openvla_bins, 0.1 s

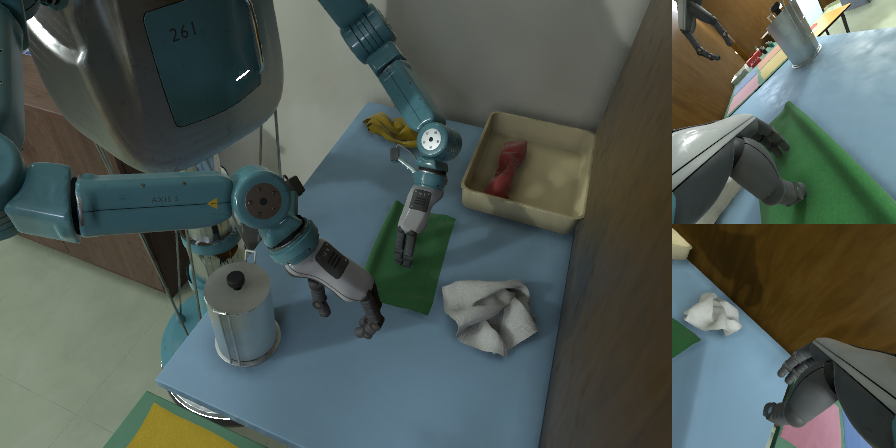R 11 128 715, 0 72 70, 91 29 -30, 41, tips 15 19 124, 21 75 125, 4 75 125. L 145 50 1047, -1 74 68, 35 -63 69, 51, tips 15 -14 124, 21 -80 126, 4 -80 126. Base. Camera 1582, 0 -72 -70

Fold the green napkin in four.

128 128 128 128 128 128 109 128 128 128 128 128 128 128 128 128 128 129 129 128 128 128 115 129 125 127 128 130 127 129 129 128 128 128 128
